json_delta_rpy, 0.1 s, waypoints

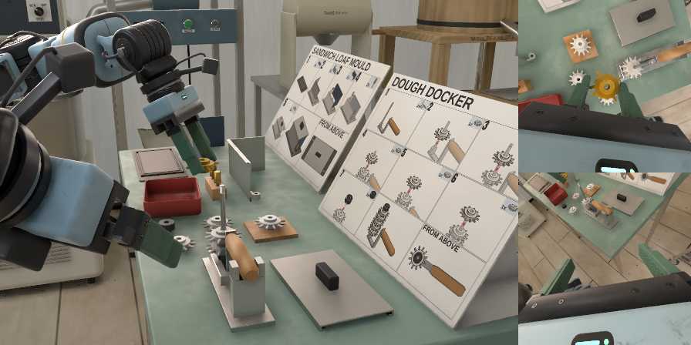R 466 -84 235, 26 71 -65, 92 -38 -5, 110. L 504 376 150, 43 -13 -89, -28 -96 1, 48. Camera 589 -499 434, 1 94 -33, 100 -1 -1

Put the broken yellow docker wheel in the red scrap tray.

{"right": {"position": {"x": 0.0, "y": -0.3, "z": 0.2}}, "left": {"position": {"x": -30.1, "y": 60.7, "z": -14.2}, "rotation": {"roll": 0.3, "pitch": 0.2, "yaw": 5.9}, "grip": 0.35}}
